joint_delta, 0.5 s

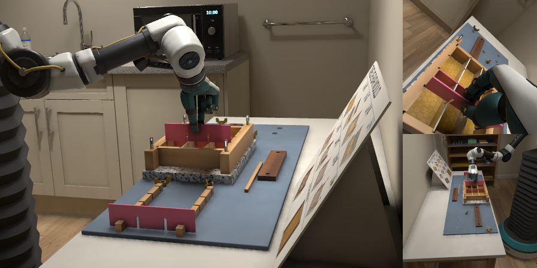R joints 30 15 79 50 -88 -60, 544 -234 110, 5 6 -100, 47 88 7, 0, tips 15 40 124, 23 53 125, 7 53 125, -10 42 56, -22 42 51. Torso joints 454. Base. Camera 273 -1380 387, 23 94 -24, 97 -25 -4

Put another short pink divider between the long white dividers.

R498498489499510491500t501513495i499493498m498493496r500500500l500500500 B500500500
